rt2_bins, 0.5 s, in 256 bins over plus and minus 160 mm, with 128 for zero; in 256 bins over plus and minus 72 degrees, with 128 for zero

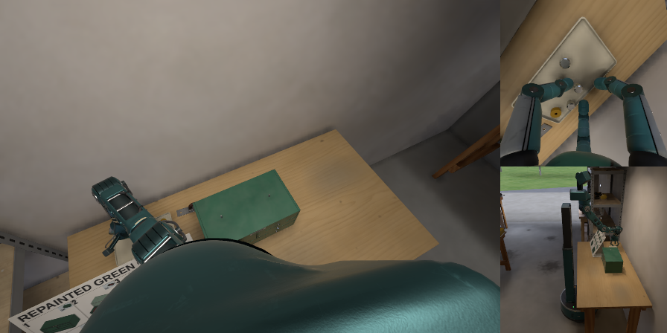R 487 237 71, 16 24 -96, 95 23 22, 39, tips 0 -27 152, 24 14 153, -24 14 152. Base. Head -26 57. Camera 93 -30 876, 49 -23 -84, -43 -90 0

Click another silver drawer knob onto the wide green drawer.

0 117 117 119 116 140 75 187 128 128 128 128 128 128 128 128 128 128 128 128 128 128
